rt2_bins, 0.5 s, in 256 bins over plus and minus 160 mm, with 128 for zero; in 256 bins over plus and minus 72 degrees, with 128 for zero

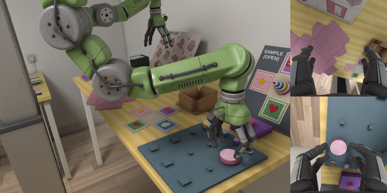R 389 -398 62, 0 0 -100, -14 99 0, 54, tips 19 -35 147, 18 35 146, -18 35 147, -18 -35 147. L 575 272 250, 0 0 -100, 31 -95 0, 126, tips 18 74 147, 18 -74 147, -18 -74 147, -18 74 147. Base. Camera -49 -779 476, 40 83 -39, 87 -48 -10

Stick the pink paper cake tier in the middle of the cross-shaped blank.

0 129 128 110 128 127 127 146 128 128 128 128 128 128 128 128 128 128 128 128 128 128 128 128 128 128 0 128 128 128 128 128 128 128 128 128 128 128 128 128 128 128
